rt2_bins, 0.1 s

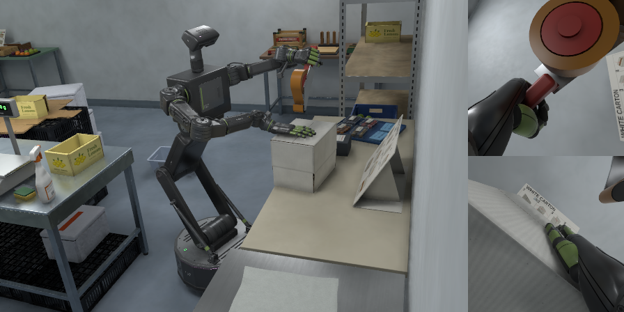R 572 43 975, 43 17 -89, 84 30 46, 29, tips 55 104 74, 27 142 96, 4 153 102, -18 145 97, -40 123 85. L 619 201 1309, 83 44 -35, -56 69 -45, 0, tips 11 -53 108, 19 -34 95, 5 -35 70, -9 -31 68, -18 -29 75. Base. Camera 1670 -1548 1845, -62 66 -42, 75 65 -9

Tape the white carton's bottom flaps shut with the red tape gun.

0 128 128 128 128 128 128 183 128 128 128 128 128 128 128 128 128 128 129 128 128 128 128 132 105 130 140 129 128 255 128 128 128 128 128 128 128 128 128 128 128 128 128 128 128 128 128 128
